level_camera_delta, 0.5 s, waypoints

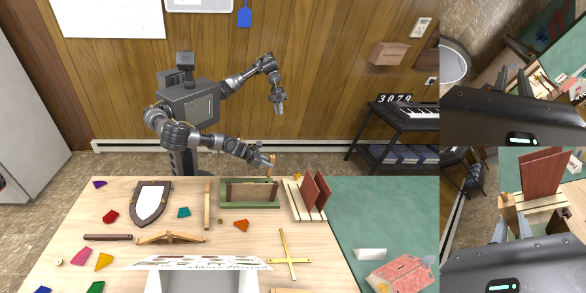R 261 703 759, 87 50 1, 2 0 -100, 23. L 387 628 1155, 22 91 -35, 56 -41 -72, 21. Base. Camera 882, 1 62 79, 100 -1 0

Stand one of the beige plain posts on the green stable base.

R503542511500500500477 L500500500 B500500500
